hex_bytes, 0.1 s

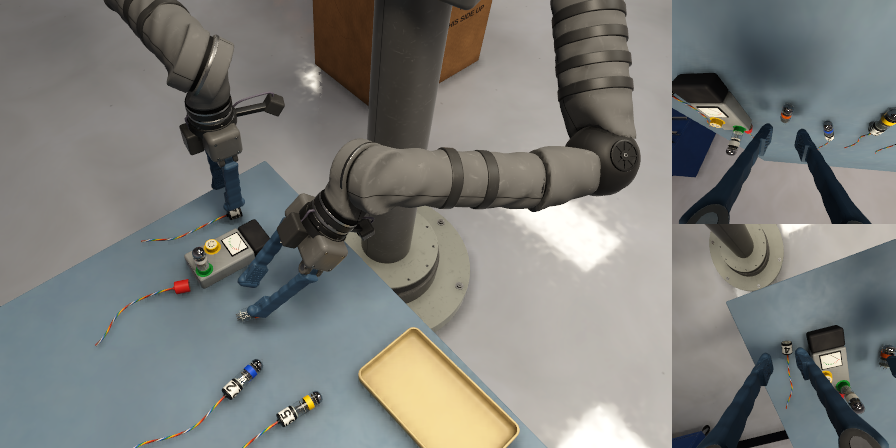R -178 723 613, -1 100 -1, 49 0 -87, 36. L -116 727 424, -63 75 -23, 34 0 -94, 36. Camera 786, 0 80 60, 100 0 0

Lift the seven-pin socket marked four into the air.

7FA805802800800800B5E800800800800800800B59
